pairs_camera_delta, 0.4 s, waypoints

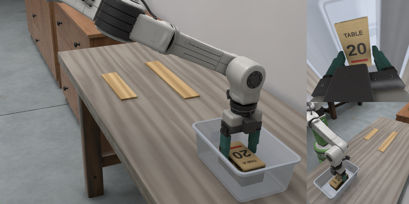R 232 132 1183, 0 90 44, -93 16 -33, 76. Base. Camera 1498, 0 -90 -44

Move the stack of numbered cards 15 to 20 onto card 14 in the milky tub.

position x=-2 y=-63 z=-32 rotation rx=+0.0 ry=+0.0 rz=+0.0 | base forward=+0 left=+0 turn_left=+0.0
